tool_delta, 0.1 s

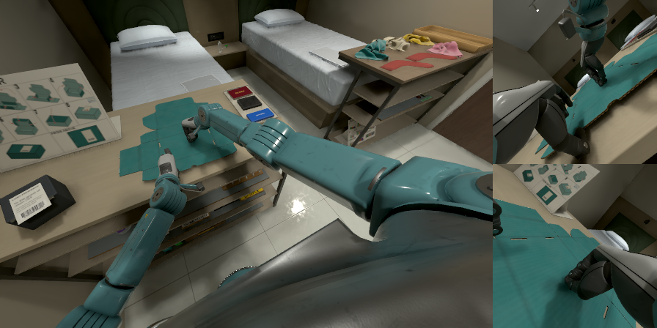R -242 515 519, -19 98 -1, -74 -14 66, 0, tips 14 45 120, 23 49 125, 4 46 121. L -276 506 368, -24 83 51, 36 56 -75, 31, tips 14 -15 107, 16 -79 108, 6 -43 74. Base. Head -27 53. Camera 529, 0 80 60, 100 0 0

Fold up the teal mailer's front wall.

R498487520504501501501t503523489i497483491m500496500 L501493499510500500497t502497498i500499500m500500500 B500500500
